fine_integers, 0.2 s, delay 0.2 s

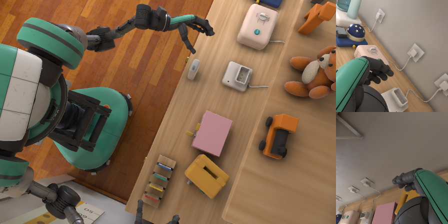R 596 -140 314, 0 98 -18, 99 -2 -12, 96, tips 15 -12 123, 21 106 124, 4 106 125, -13 107 122, -28 104 102. L 515 437 256, 84 -33 -43, -35 -94 3, 80, tips 15 1 124, 21 -94 125, 4 -94 125, -12 -95 122, -28 -95 107. Camera 559 28 1089, -7 15 -99, 92 39 0
59621,-13987,31394,-14046,-12453,-10393,9600,1492,-1201,12307,2112,10562,12425,393,10631,12533,-1256,10666,12164,-2813,10435,10223,51548,43670,25592,24494,-4167,15413,7989,1484,56,12430,2106,-9416,12524,405,-9450,12498,-1247,-9504,12161,-2816,-9543,10689

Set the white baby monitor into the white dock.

59560,-14018,31453,-14037,-12454,-10397,9600,1492,-1200,12307,2112,10562,12425,393,10631,12533,-1256,10666,12164,-2813,10435,10224,49381,40417,19701,26832,-1416,14711,8043,1458,64,12389,2097,-9389,12472,408,-9476,12497,-1251,-9487,12162,-2818,-9543,10691
